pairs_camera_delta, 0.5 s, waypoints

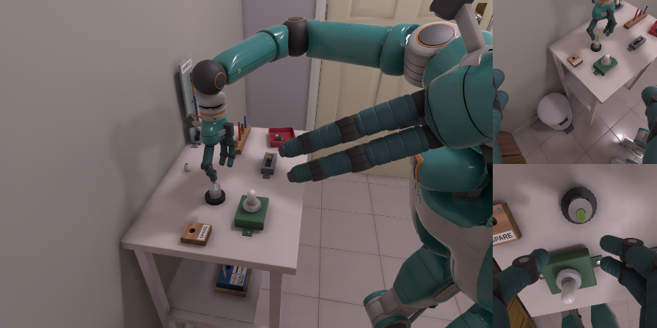R -67 10 788, 5 81 58, 41 -55 73, 49, tips 0 -34 146, 12 32 146, -12 32 146. L 104 -25 304, -50 16 85, 80 -29 53, 126, tips 0 75 145, 12 -74 147, -12 -74 147. Base. Camera 584, -4 -81 -58

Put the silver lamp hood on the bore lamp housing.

R: position x=-29 y=-10 z=+17 rotation rx=-1.2 ry=-26.4 rz=-18.6 grip=+1 index index_x=+0 index_y=+0 index_z=+0 middle middle_x=+0 middle_y=+0 middle_z=+0 | L: position x=+0 y=+0 z=+0 rotation rx=-0.1 ry=-0.1 rz=-0.1 | base forward=+0 left=+0 turn_left=+0.0
